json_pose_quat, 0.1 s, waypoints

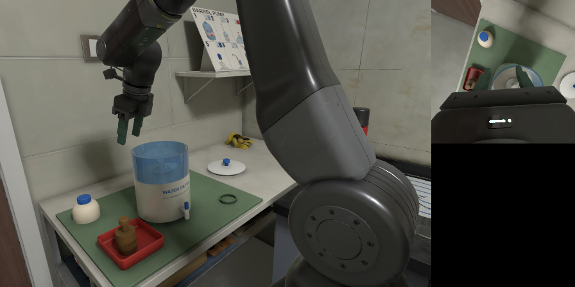R 632 92 251, 31 15 -94, 60 -80 7, 56. Camera -67 288 439, 78 -54 -30, -57 -82 -1
{"arm": {"position": [0.632, 0.092, 0.251], "rotation": [0.020, -0.932, -0.319, -0.172], "gripper": 0.056}}

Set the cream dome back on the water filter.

{"arm": {"position": [0.662, 0.151, 0.225], "rotation": [0.011, -0.887, -0.448, -0.110]}}
